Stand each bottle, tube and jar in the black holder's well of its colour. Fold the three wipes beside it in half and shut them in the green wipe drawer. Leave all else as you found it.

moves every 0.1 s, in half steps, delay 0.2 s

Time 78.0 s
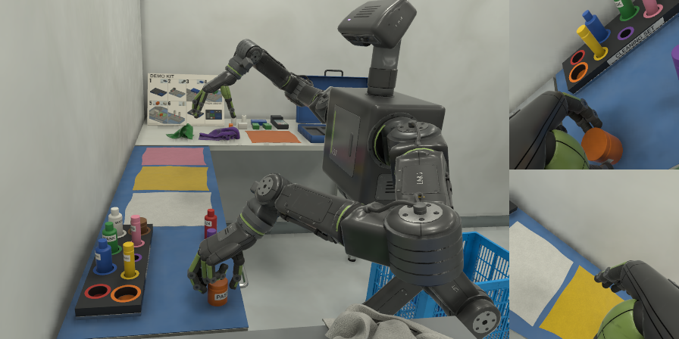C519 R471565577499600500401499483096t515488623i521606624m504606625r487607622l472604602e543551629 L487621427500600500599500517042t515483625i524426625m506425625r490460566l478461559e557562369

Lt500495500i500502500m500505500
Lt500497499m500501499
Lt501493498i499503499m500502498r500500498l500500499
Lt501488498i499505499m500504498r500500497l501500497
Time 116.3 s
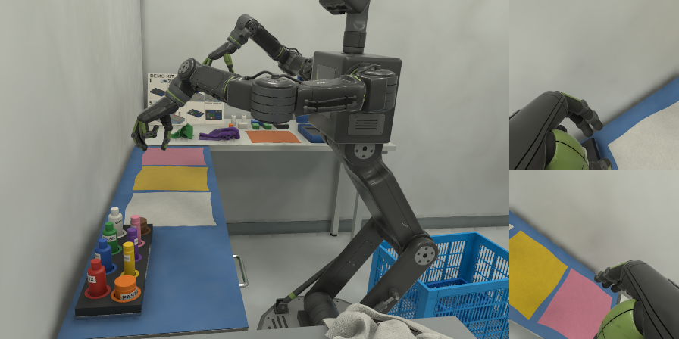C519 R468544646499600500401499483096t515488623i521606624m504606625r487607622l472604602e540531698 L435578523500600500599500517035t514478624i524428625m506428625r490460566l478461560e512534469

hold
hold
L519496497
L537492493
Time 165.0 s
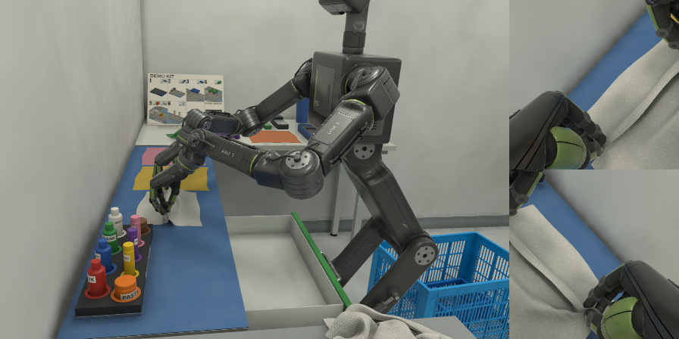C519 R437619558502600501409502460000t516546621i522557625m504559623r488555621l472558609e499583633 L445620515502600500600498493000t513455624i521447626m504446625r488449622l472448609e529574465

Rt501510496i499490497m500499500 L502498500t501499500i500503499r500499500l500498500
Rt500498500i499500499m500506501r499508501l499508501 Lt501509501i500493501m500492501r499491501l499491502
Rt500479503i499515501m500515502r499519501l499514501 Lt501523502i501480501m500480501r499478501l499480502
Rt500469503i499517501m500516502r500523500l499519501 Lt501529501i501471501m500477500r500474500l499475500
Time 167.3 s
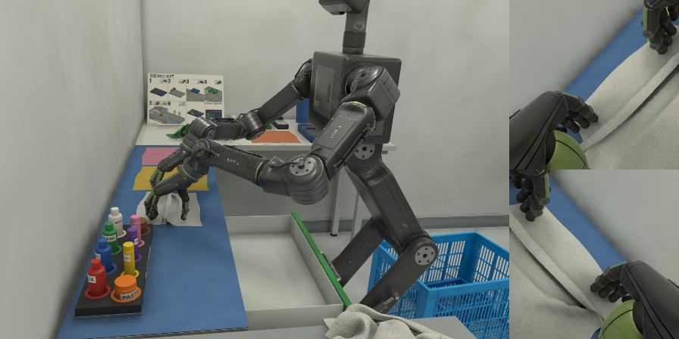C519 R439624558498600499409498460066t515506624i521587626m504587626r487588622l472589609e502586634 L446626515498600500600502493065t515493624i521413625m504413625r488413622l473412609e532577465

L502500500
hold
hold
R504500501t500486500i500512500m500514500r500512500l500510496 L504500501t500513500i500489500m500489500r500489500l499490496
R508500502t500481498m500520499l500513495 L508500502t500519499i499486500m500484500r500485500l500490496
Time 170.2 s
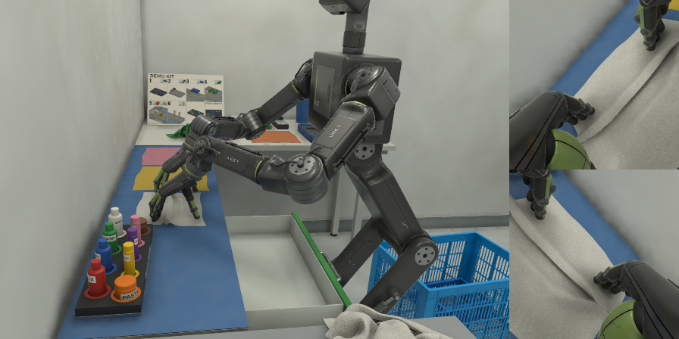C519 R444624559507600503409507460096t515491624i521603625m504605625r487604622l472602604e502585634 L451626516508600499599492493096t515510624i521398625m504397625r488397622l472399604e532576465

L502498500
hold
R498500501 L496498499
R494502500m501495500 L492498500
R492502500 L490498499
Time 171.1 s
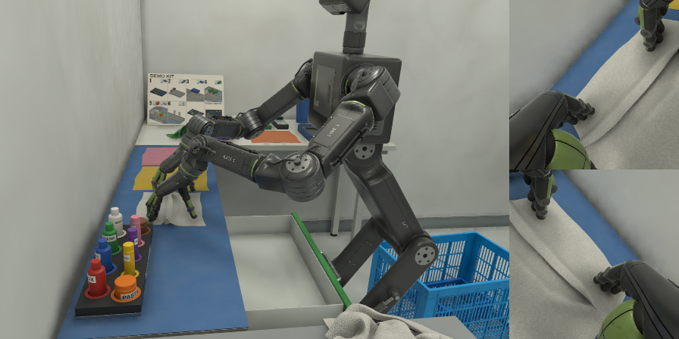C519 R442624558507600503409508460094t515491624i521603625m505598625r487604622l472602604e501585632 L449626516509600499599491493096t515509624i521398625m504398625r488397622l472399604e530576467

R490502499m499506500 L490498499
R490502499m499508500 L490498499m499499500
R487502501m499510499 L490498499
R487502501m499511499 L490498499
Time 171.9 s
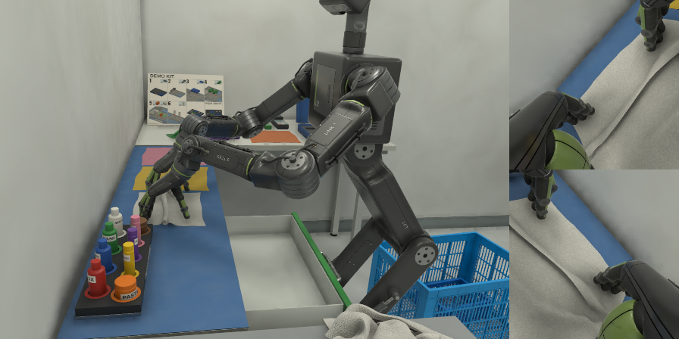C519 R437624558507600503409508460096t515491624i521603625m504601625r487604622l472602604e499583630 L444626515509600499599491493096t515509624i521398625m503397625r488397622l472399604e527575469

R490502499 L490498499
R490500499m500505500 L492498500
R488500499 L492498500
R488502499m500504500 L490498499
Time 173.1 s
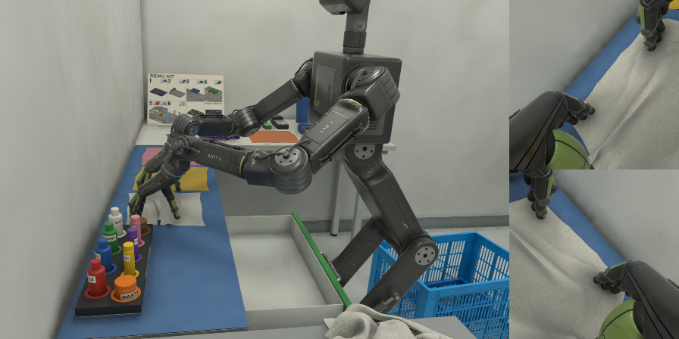C519 R430624556507600503409508460096t515491624i521603625m504602626r487604622l472602604e497581626 L438626514509600499599491493096t515509624i521398625m504397625r488397622l472399604e524574472

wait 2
R501504502500500502500 L504500501499500504500
R503504503499500504500 L506502501500500506500
R505506503499500506500 L506502501500500508500
R505506503497500505500 L506502501500500508500
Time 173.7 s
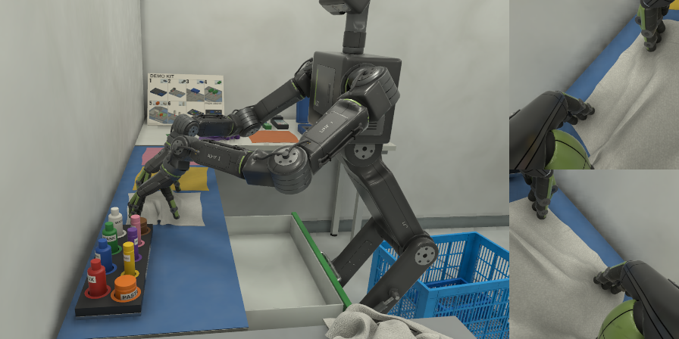C519 R430624556506600503409507459096t515491624i521603625m504603625r487604622l472602604e497581626 L438626514508600499599492493096t515509624i521398625m504397625r488397622l472399604e524574472

R507506504497500505500 L506504501500500508500
R505506503499500506500m500503500 L506502501502500507500e509500490
R503504503499500504500m500501500 L504500501501500504500
Lm500501500
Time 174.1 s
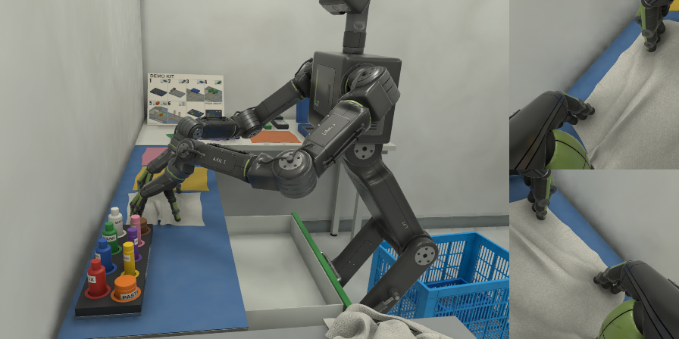C519 R431625557502600501409502459096t515491624i521603625m504605625r487604622l472602604e499583628 L438627514502600499600498493096t515509624i521398625m504397625r488397622l472399604e527576471

Rm500500501
Rm500499500
Rt500507501i500494501m500494501r500495500l500499501 L502498500t500492500i500504500m500506500r500505500l500505502
Rt500515500i500487500m500488500r500489500l500494503 Lt500486500i500510500m500513500r500511500l500510504
Rt500514501i500488500m500487501r500489500l500493503 Lt500487500m500513500r500511500l500511504
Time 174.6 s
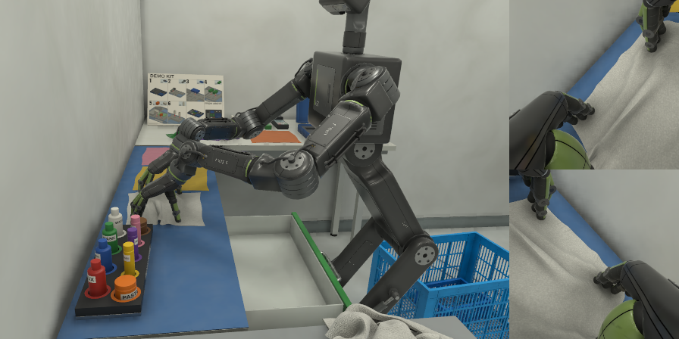C519 R431625557500600500409500459096t515491624i521603625m504606625r487604622l472602604e499584629 L439627514500600500600500493096t515509624i521398625m504397625r488397622l472399604e527575469

R504502501t500512500i500490500m500487501r500489500l500490504 Lt500487500i500507499m500512500r500511500l500512502
Ri500489500m500487501r500489500l500487502 Lt500488500i500508499m500512500r500511500l500502500
Rt500506500i500490500m500493500r500489500l500495501 Lt500493500i500511500m500506500r500511500l500500499
Rt500505500i500496500m500502500r500495500l500498499 Lt500495500i500510500m500505500r500504500l500501499
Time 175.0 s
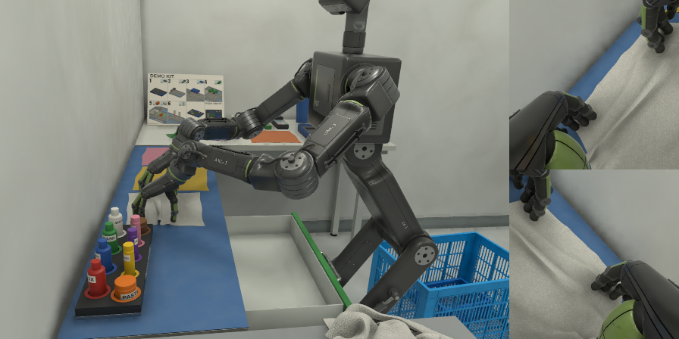C519 R431625557499600500409499459072t515507625i521589626m504598625r487591622l473591608e499584629 L439627514500600500600500493071t515495624i521408626m504411625r488410622l473415610e527575469

Ri500497500r500496500l500498499 Lt500496500i500505500m500503500r500503500
Rt500505500i500496500m500497500r500501500l500499500 Lt501495500m500502500r500504500l500505500
Rt501517498i500489499m500493500r500500499l500499500 Lt501482498i500508499m500505499r500505500l500504500
Rt502529493i500482497m500489499 Lt502472495i500514498m500507499r500504500l500504500
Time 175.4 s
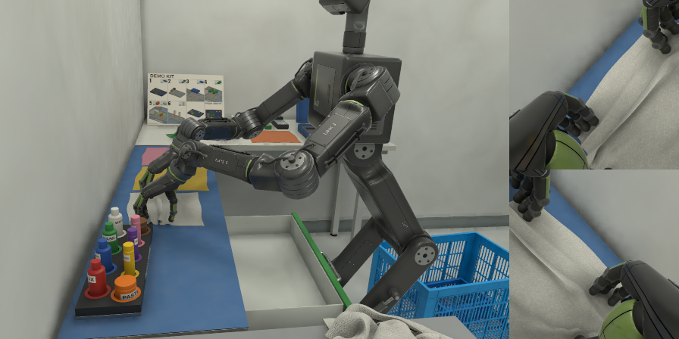C519 R431625557500600500409499459060t515513625i521582626m504595625r487581622l473584609e499584629 L439627514500600500600500493055t515489624i521419626m504419625r488419622l473418609e527575469

Rt502529492i500481496m500487499r500496500l500496500 Lt502477496m500507499r500504500l500504500
Rt501515496i500488498m500487500r500492501l500493500 Lt501491499m500506500r500507500l500507500
Rt499498501i500496500r500491501l500491500 Lt499502501i500503500m500505500r500508500l500508500
Rt499491504i500500501m500493500r500491500l500491500 Lt499506502i500501501r500508500l500507500
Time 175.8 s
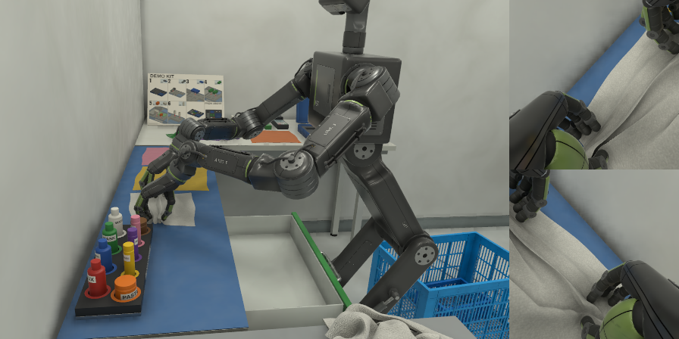C519 R431625556500600500409500459022t517539619i521565623m504587624r487580621l473582609e499584629 L439627514500600500600500493022t516466621i521430624m505426624r488424622l473423609e527575469

Rt499490504i500501502r500494500 Lt499506502m500503501l500505500
Rt499492503i500502501l500496500 Lt500505502i500499501r500504500
Rt499494502i500502501r500498500 Lt500504501l500503500
Rt499495501r500498500l500498500 Lm499502500r500503500
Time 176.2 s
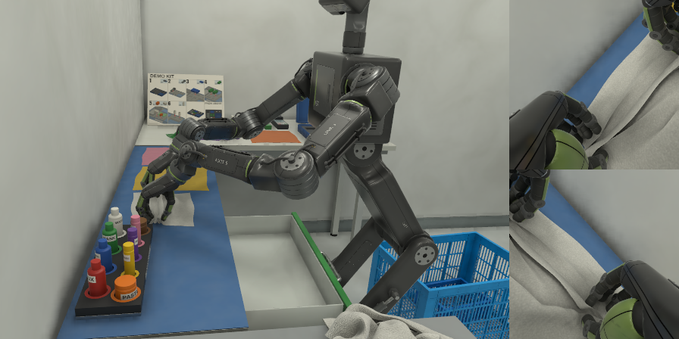C519 R431625556500600500409500459020t516536622i521562624m504580625r487569622l473571609e499584629 L439627514500600500600500493022t516469622i521433624m505431624r488434622l472432609e527575469

Ll500502500
Rt500497501i500501501 Lt500501501
Rt500497501m500497501 Lt500501501
hold
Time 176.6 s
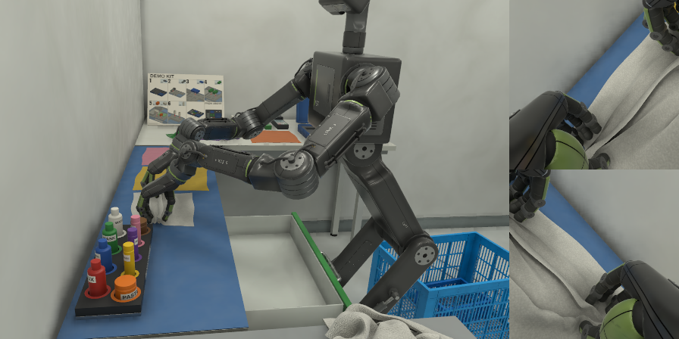C519 R431625556500600500409500459028t515529624i521563625m504580625r487567622l473569609e499584629 L439627514500600500600500493025t515473624i521432625m504433625r488437622l472435609e527575469

Rt500496500i500504500m500498500r500502500l500502500 Lt500504500i500498500m500498500r500497500l500498500
Rt500492500i500510500m500499500r500508500l500507500 Lt500509500i500493500m500492500r500490500l500490501
Rt500488500i500514500m500501500r500511500l500513500 Lt500513500i500489500m500488500r500485500l500486500
Rt500489500i500513500r500511500l500512500 Lt500513500i500490500m500489500r500489500l501487500
Ri500511500l500507500 Lt500511500i500493500r500491499l500491499
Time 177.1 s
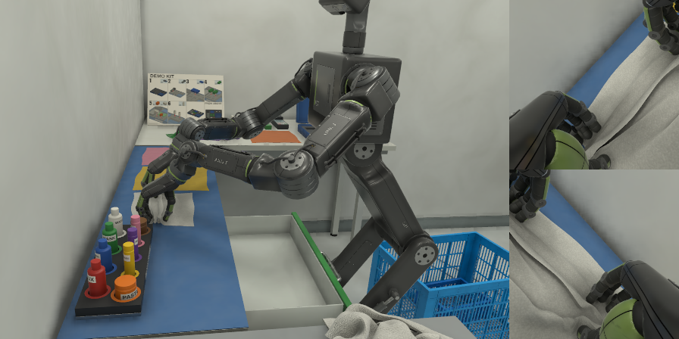C519 R431625556500600500409500459037t515523624i521569625m504579625r487572622l472573609e499584629 L439627514500600500600500493033t515476624i521428625m504428625r488431622l472429610e527575469

Ri500509500 Lt499508500i500497500
Ri500508500 Lt499506501r500497500
Lm501499501
hold
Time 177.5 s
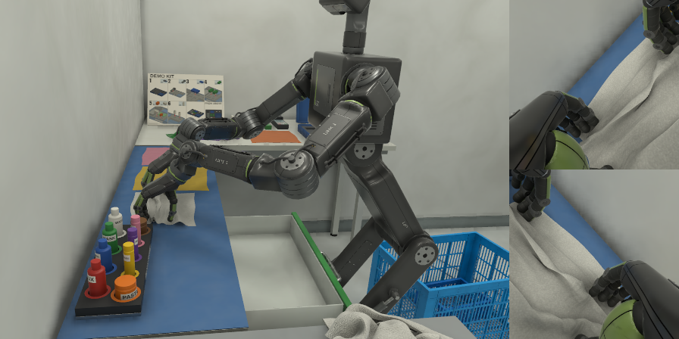C519 R431625557500600500409500459052t515514624i521579625m504581625r487580622l472583609e499584629 L439627514500600500600500493053t515487624i521419625m504420625r488420621l472417609e527575469

hold
Lt500502500i500501500
R501502502 Lt500502500
R501498502i501503501 L502496500t500496499i500502500m500502499r500506500l500506500
R501492502i501502501 L502492500t500492499i500504500m500503499
R500488502m501499501 L502486500r500505500l500505500
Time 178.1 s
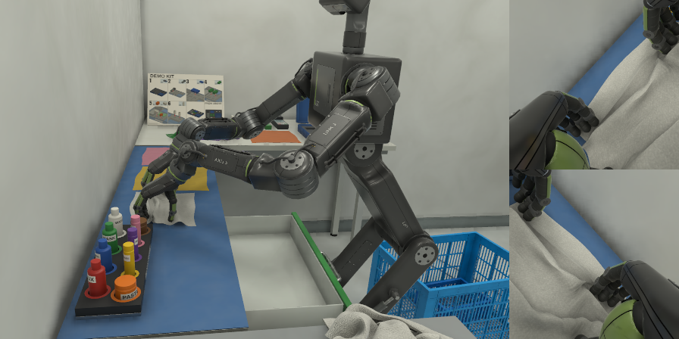C519 R431625557500600500409500459053t515513624i521582625m504581625r487580622l472583609e499584629 L439627514500600500600500493054t515489625i521420625m504420626r488419622l472417609e527575469

R500484500i501500500 L502482500t500501500i500498500m500498500r500496500l500495500
R502482500i500497500m500499500 L502480500
R502482500m499500499 L501482502
R502482500 L501482502
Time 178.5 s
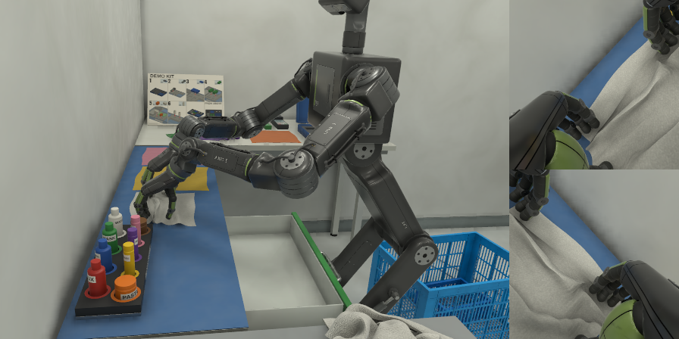C519 R431623557500600500409500459054t515513624i522583626m505580626r487580622l472583609e499583629 L439625514500600500600500493048t515484624i521421625m504421625r488422622l472420609e527575469

R502484500e491490502 L502484500
R501488502 L502488499
L502494500
hold
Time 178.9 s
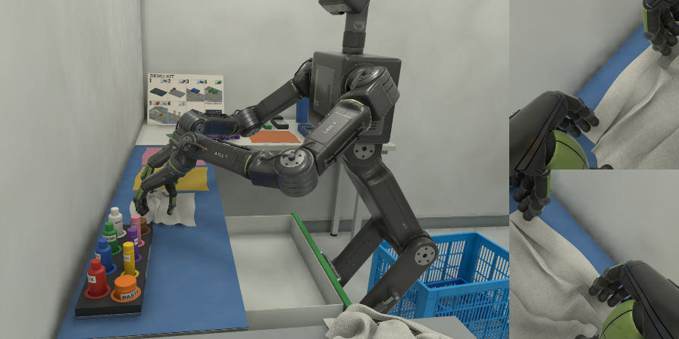C519 R431620557500600500409500459053t515513624i522581626m504580625r487580622l472583609e498582630 L439622514500600500600500493051t515486624i521420625m504419625r488420622l472417609e527574468

hold
R510498502t500502500i499498499m500498500r500497500l500498500 L510498502t500497500i500502500m500502500r500503500l500502500
R520498503t500512500i499488499m500488500r500488500l500489500 L520498503t500488500i500512500m500511500r500512500l500512500
R526498504i500488499r500488500l500489500 L526498503t500488500m500511500r500512500
R528498505t500511500i500488500m500488500r500487500l500489500 L528498503t500489500i500512500m500511500r500513500l501512500
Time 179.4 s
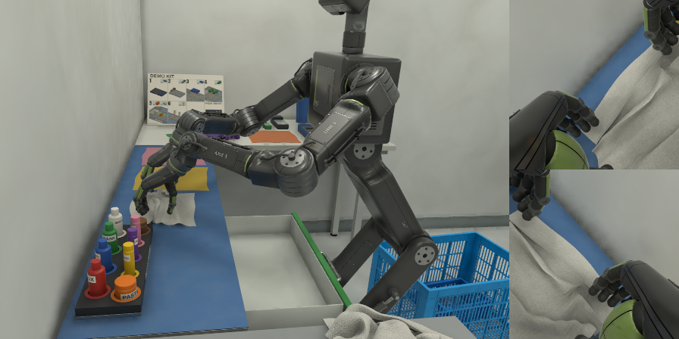C519 R432620557500600500409500459052t515514624i521580626m504580625r487580622l472583609e498582630 L439622514500600500600500493051t515486624i521420625m504420625r488420622l472417609e527574468

R528498505t500509500i500489500m500490500r500494500l500489500 L528498505t500491500i500510500m500511500r500506500l501508500
R528500505t500508500i500496500m500495500r500494500l500495500 L528500505t500499500i500501500m499500500l500505500
R528498505t500503500i500495500m500496500l500495500 L528500505t501489497i500506498m500503499r500504500l500505500
R528498505t500503500 L528498503t500497500i500503500m500504500l500503500
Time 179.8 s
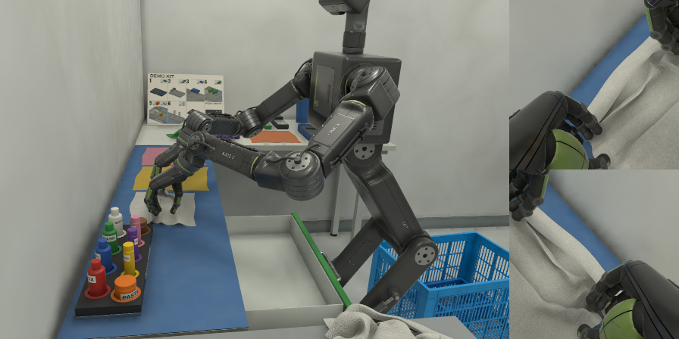C519 R437620558500600500409500459023t515527624i521565625m504565625r487565622l472568610e500584633 L445622515500600500600500493022t515472624i521435625m504434625r488435622l473432609e530575465

R526500503i500498500r500495499l500494500 L528498503m500504501
R524502504t501509498i500496499m500497499r500499500l501499500 L526502504t500503501i500499501m500501500
R522508504t500502500i500499500m500499500 L522506504t501490497i500505498m500502499
R517512504t500499500i500501500r500502500 L518510503t500501500i501500500m500501500
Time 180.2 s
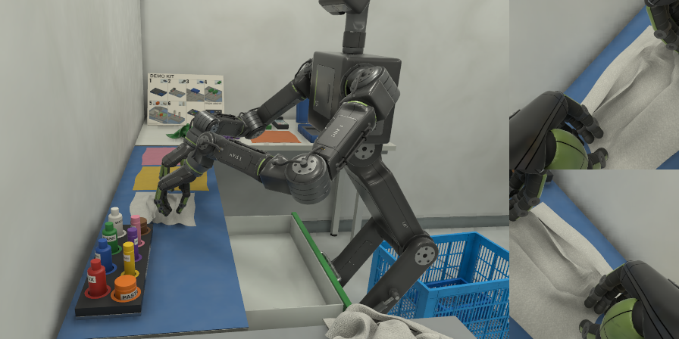C519 R443620558500600500409500459014t515532624i521561625m504561625r487561622l472562610e502585636 L451622515500600500600500493013t515467624i521439625m504438625r488439622l472437609e534576463

R512512503 L512514503t500495499i500503500m500502500
R508512502i500501500 L507514504t501491497i500505499m500503499
R506512501 L506512501t501488496i499507498m500504499
R504510501 L506510501t499506502i500497501m500499501
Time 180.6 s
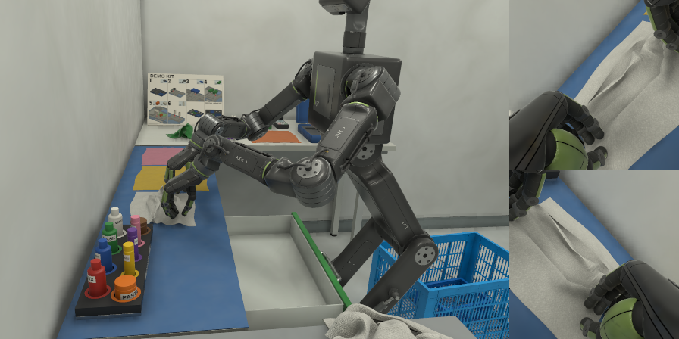C519 R446622559500600500409500459012t515534624i521560625m504560625r487561622l473563610e504587637 L454624516500600500600500493009t515464623i521441625m504439625r488439622l472437609e536577462

R504508501 L506508501
R504506501 L506506501
R504502501 L504504501m500499500
R504502501
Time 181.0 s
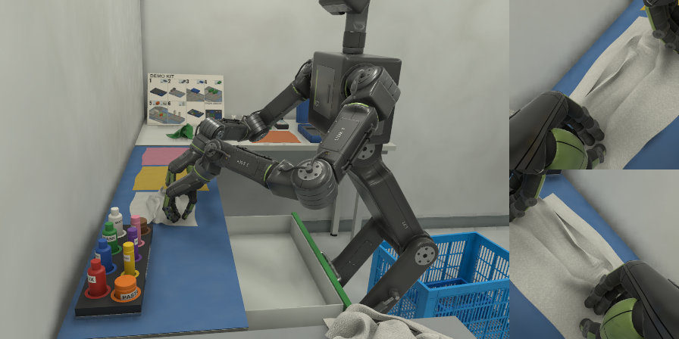C519 R447625559500600500409500459013t515533624i521561625m504560625r487561622l473563610e505588637 L455627516500600500600500493007t515463623i521441625m504440625r488439622l472437609e537578463

Rm501501500 Li500499500
Lt500502501i500498500
hold
R506502501t500502500m500499500r500495500l500495500 L506502501
R510502502t500506498i500497499 L510502502
R514502503t500507498i500496499m500498499 L514502503t501503501i500501500
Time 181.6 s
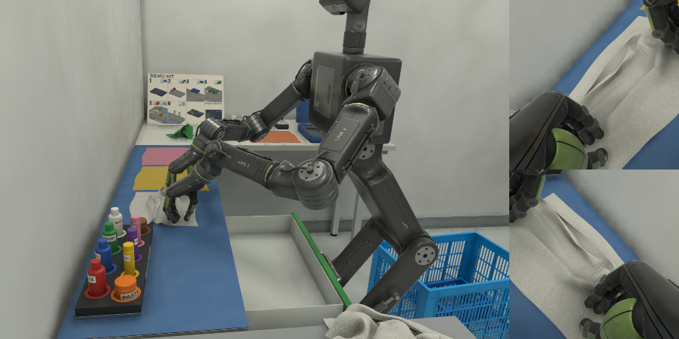C519 R447625559500600500409500459013t515533624i521561625m505561625r487561622l473563610e505588637 L455627516500600500600500493011t515466624i521439625m504439625r488439622l472437609e537578463

R517502504 L518502503t501505501
R519502505t500495502i500501501m500501501r500505500l500505500 L520502503
R517502504i500502501r500505500 L520502503t501505501
R519502505 L520502503t501505501
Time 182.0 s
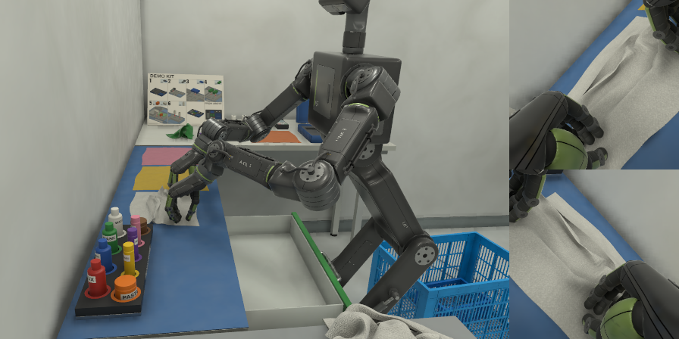C519 R449625560500600500409500459005t515539622i521559625m504559624r487556622l473558610e506589638 L457627516500600500600500493011t515465624i521439625m504439625r488439622l472437609e538579462

R520504503 L520502503t501505501e506496491
R520504503 L520500503
R519504505i500497499m499500499 L520500503t501506501
R521504505i500496499m499499499 L520502503t500505501
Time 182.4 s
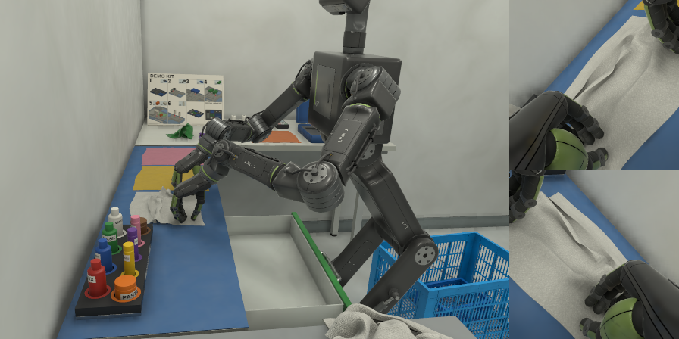C519 R452625560499600500409499460014t515533624i521563626m504561626r487561622l473563610e507590640 L460627517499600500600501493011t515465624i521440625m504439625r488439622l472437609e540579461

R521504505i500495499 L520502503
R519504505i500494499 L520500503
R519502505 L520500503
R519502505i500495499 L518500503
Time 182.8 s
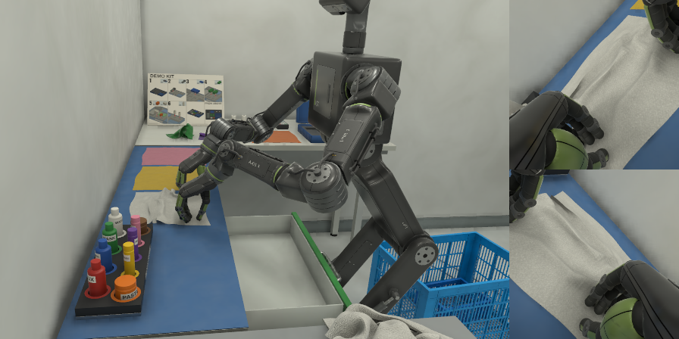C519 R455625561499600500409499460013t515533624i521563626m503560625r487561622l473563610e509591641 L464627518500600500600500493012t516467624i521440625m504439625r488439622l472437609e542579459

R519502505e502498507 L518500503
R519502505m501500500 L518500503
R517502504i500498499 L520500503
R518502503t499498500 L520500503t499504500
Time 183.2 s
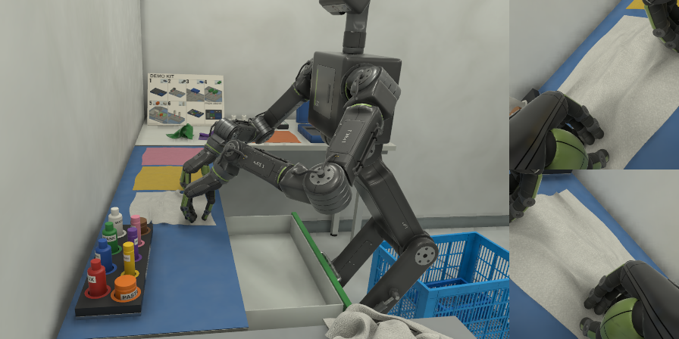C519 R458625562500600500409500460011t515534624i521559625m503560625r487561622l473563610e510591642 L467627518500600500600500493013t515468624i521440625m504439625r488439622l472437609e544579459

R520502503i500499499 L518500503
R519502505 L518500503
R517502504t500497501 L518500503t500501500r500503500l500504500
R516502504 L516500502t501495499i500502499m500501499r500506500l500506500
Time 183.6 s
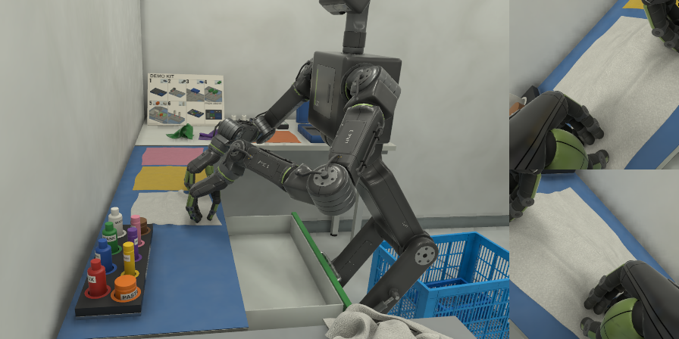C519 R462625562500600500409500460010t515534624i521559625m504560625r487561622l473563610e511591644 L471627519500600500600500493014t515468624i521440625m504439625r488439622l472437609e546579458

R516502504i500500501m499500501 L516500502t501490498i500505499m500502499
R516502504t501496501 L514500503m500502499
R516502504 L512498503i500504499
Rt500499500i500501500 L508500502t499506502i500497501m500498501r500494500l500494500
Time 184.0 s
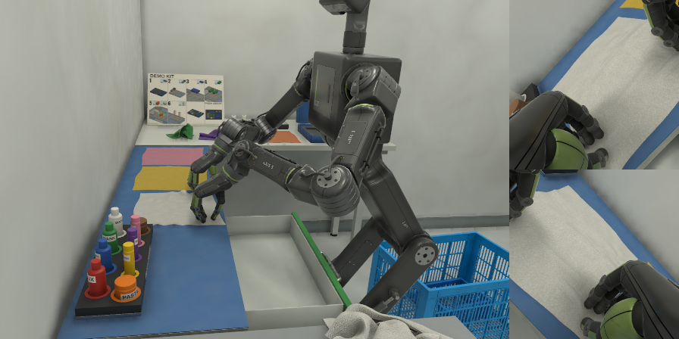C519 R464625563500600500409500459011t514534624i521560625m504561625r487561622l473563610e512592645 L474627519500600500600500493009t516464623i521440625m504440624r488444622l472442609e547580457

Rt500501500m501497499 L504498501i500496501m500498501
Li500495501
Rm501496499 Lt500504501
Rt500501500 Li500496501
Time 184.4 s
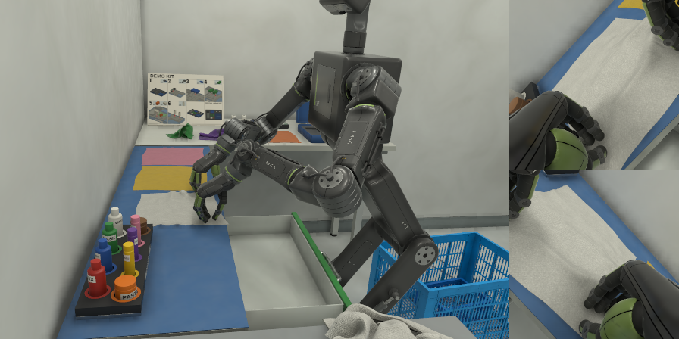C519 R466625563499600500409499459015t515531625i521560626m503563626r487561622l473563610e513592645 L476627519500600500600500493008t515464624i521442625m504440625r488440622l472438609e548580457

R501496502 L500494502t500504501
R501488502m499500500 L501486502
R502480500m500501500 L502480500t500502500i501500500
R502476500 L502476500500500500500t500499499i500502499
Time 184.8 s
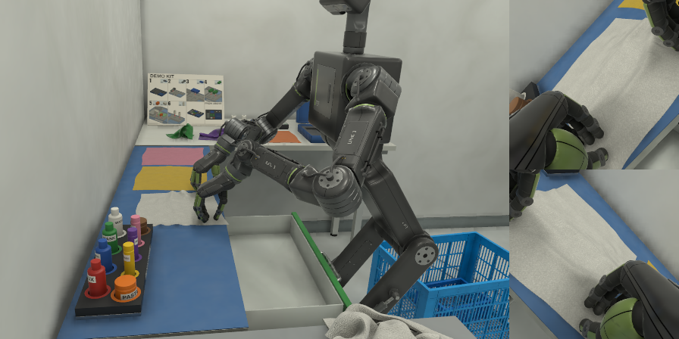C519 R466625563500600500409500459012t515533625i521561626m504559625r487561622l473563610e513592645 L476627519500600500600500493013t515467624i521438626m504440625r488439622l472437609e548580457

R500480500500500500500m500501500 L502480500
Lt500499500
hold
hold
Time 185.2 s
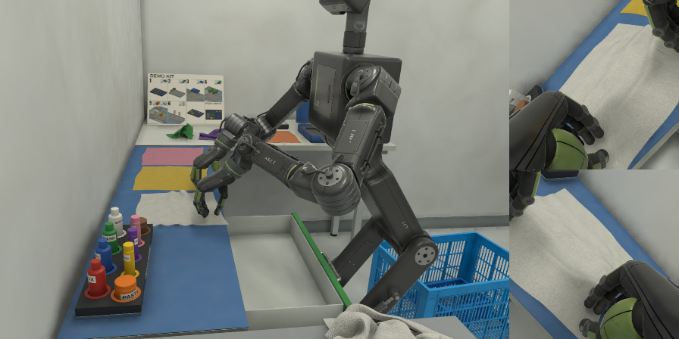C519 R466622563500600500409500459013t515533625i521561626m504560625r487561622l473563610e512591645 L476623519500600500600500493013t515467624i521439625m504440625r488439622l472437609e547578456

Rm500501500l500501500 L500498502t500502500i500498500m500498500r500498500l500498500
R494498500t500488500i500512500m500513500r500512500l500512500 L494498500t500514500i500486500m500487500r500488500l500490500
R486498498t500476499i500519500m500520500r500520500l499522500 L486498498t500525500i500475500m500477500r500475500l499477500
R480498497t500474499i500525500m500524500r500525500l500522500 L482498497t500525500i500476501m500480501r500477500l499478500
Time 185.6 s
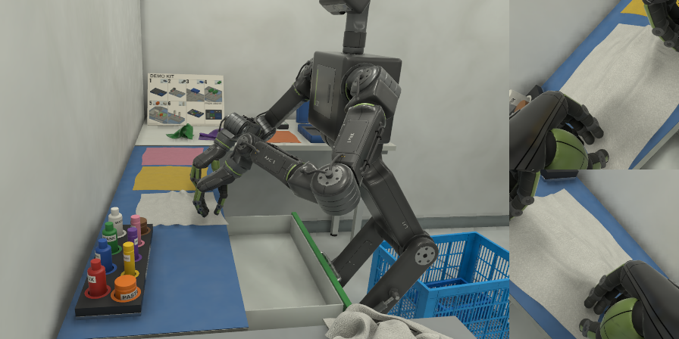C519 R466621563500600500409500459014t515532625i521561626m504561625r487562622l473564610e512591645 L475623519500600500600500493015t515468624i521438625m504438625r488437622l472435609e547578456

R480498497i500518499 L482496499i500485500m500484500r500485499l501486499
R482498499t500492500m500509500r500509500l501505499 L482498499r500493499
R482498497i500503500m500504500l500504499 L482498499l501497499
R482498497l500503499 L484498498r500499500
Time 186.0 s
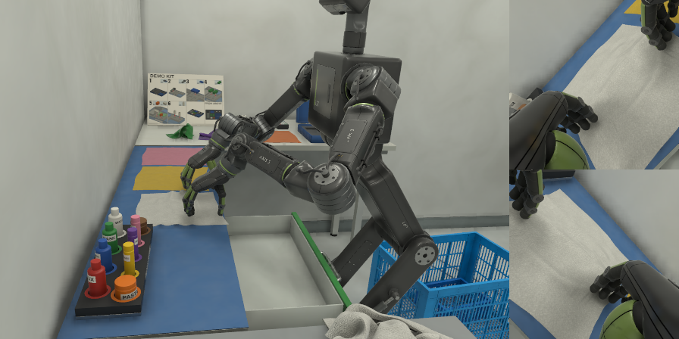C519 R461621562501600500409501459066t515506624i521587625m504587625r487588622l472588610e510591643 L471623518500600500600500493067t515495625i521412626m504414626r487412622l472412609e545578457

R482496497 L484496498
R482498499 L482496497
R480498499 L482498497
R480498497 L482498497
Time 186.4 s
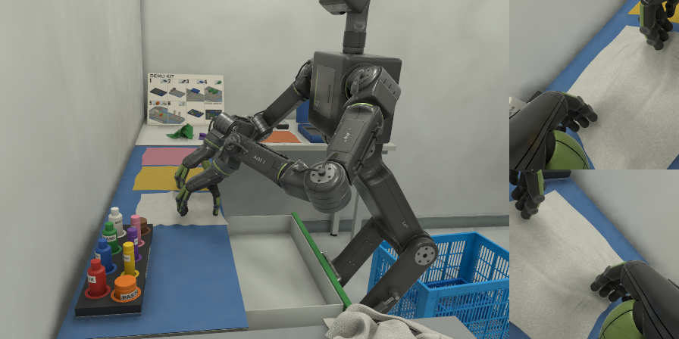C519 R457621562500600500409501459070t515504624i521589626m504589625r487589622l472591609e508590642 L467623518500600500600500493070t515496624i521411625m504411625r487410622l472409609e543578458

R482496497 L484498500
R482498497 L482496499500500500500
R482498497 L482496497
R482498497 L482498497e487492503
